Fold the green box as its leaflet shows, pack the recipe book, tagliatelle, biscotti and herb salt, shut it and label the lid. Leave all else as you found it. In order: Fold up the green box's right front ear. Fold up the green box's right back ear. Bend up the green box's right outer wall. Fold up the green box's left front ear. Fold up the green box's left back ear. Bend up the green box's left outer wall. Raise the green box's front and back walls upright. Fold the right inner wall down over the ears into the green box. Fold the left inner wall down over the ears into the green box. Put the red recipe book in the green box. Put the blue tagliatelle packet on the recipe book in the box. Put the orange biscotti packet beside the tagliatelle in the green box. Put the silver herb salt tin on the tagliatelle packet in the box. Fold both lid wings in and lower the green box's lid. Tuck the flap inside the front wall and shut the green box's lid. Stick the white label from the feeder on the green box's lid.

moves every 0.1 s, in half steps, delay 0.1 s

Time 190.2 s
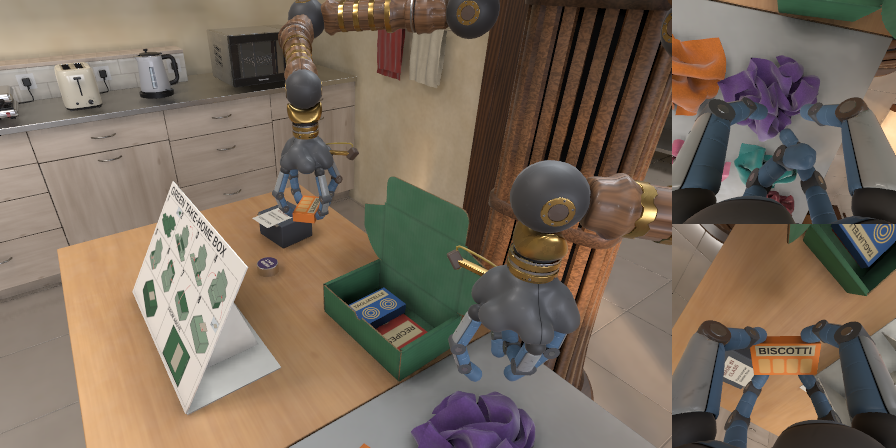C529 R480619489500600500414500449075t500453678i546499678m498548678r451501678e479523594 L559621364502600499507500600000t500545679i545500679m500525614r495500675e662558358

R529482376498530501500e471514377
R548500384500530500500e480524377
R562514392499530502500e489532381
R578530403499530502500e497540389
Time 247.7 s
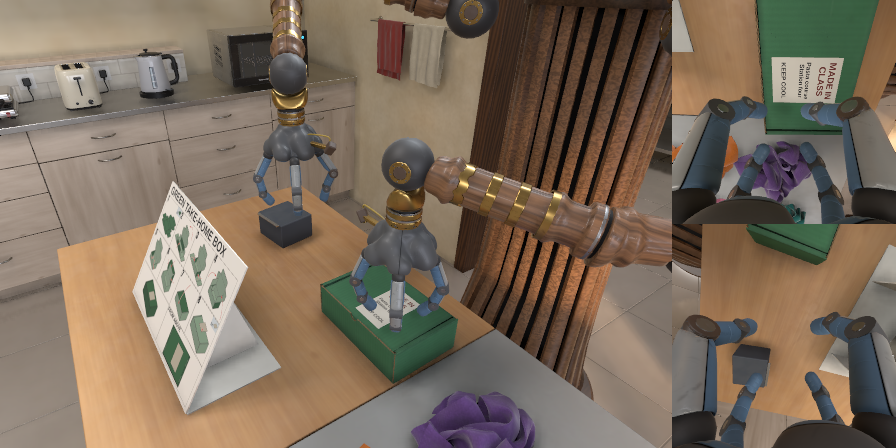C529 R473611487501600500401501489107t500436679i563500679m500563679r436500678e478487578 L526630408499600500518500598078t500548679i548501679m498450679r451502679e622575374

L560480414t500501500r499499500e570484467
L560480416r500499500e567486472
L560480414t500499500m501501500e566486474
L560480414i499500500e565484479
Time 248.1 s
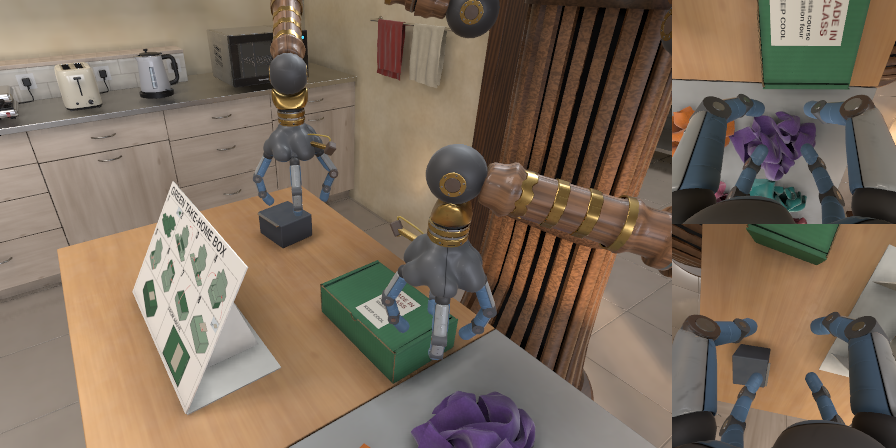C529 R473611487501600500401501489108t500436679i563500679m500564679r436500678e478487578 L540625389500600500518500598083t500551679i551501679m499449679r449501679e639570366

L560482416t500499500r501499500e563484481
L554484422e556484485
L546484432e544484488
L530488459e527488493
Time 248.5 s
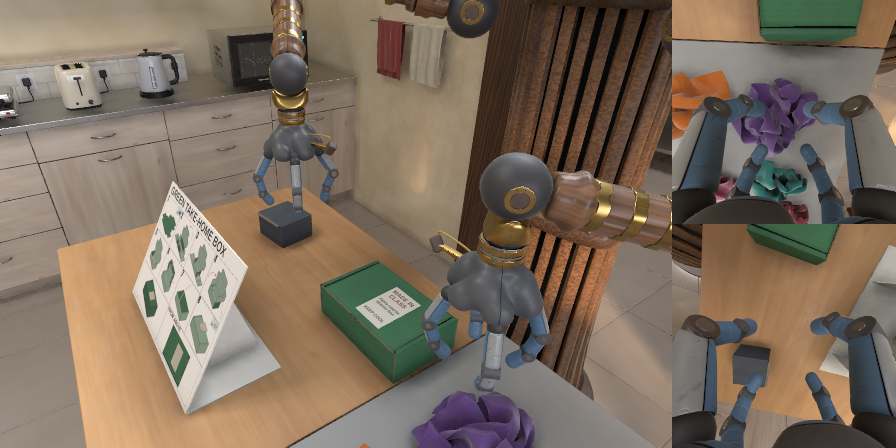C529 R473611487501600500401500489108t500436679i563500679m500564679r436500678e478487578 L552622371500600500518500598081t500550679i550501679m500449679r450500679e654567362

L513496486
hold
hold
hold
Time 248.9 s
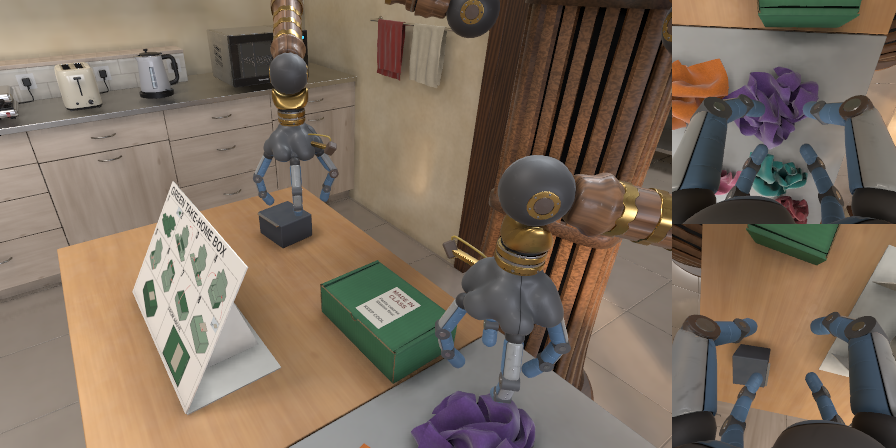C529 R473611487501600500401500489108t500436679i563500679m500564679r436500678e478487578 L555621368500600500518500598081t500550679i550501679m500449679r450500679e658565361

hold
hold
hold
hold
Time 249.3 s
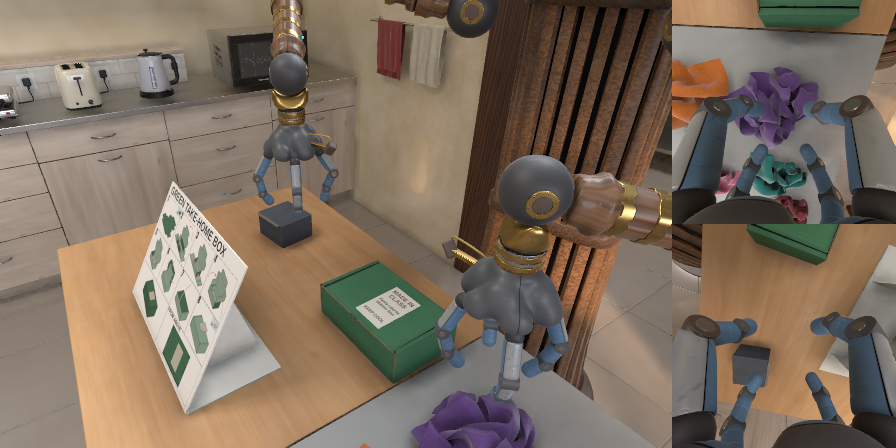C529 R473611487500600500401500489108t500436679i563500679m500564679r436500678e478487578 L555621368500600500518500598081t500550679i550501679m500449679r450500679e658565361

hold
hold
hold
hold
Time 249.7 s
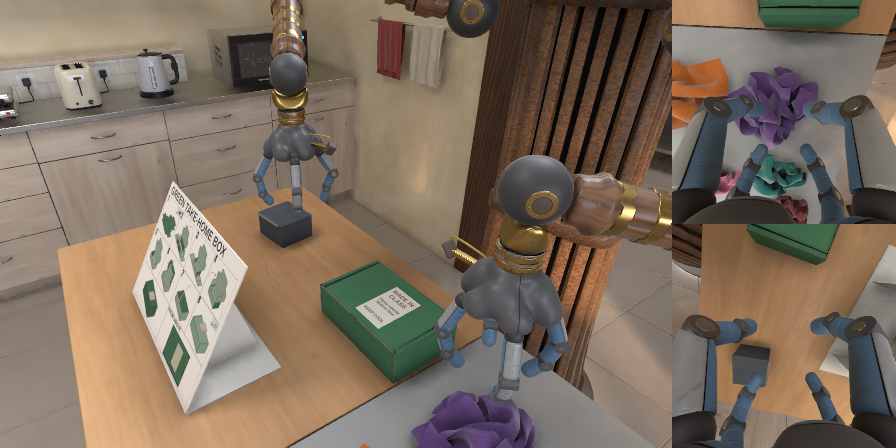C529 R473611487501600500401500489108t500436679i563500679m500564679r436500678e478487578 L555621368500600500518500598081t500550679i550501679m500449679r450500679e658565361

done
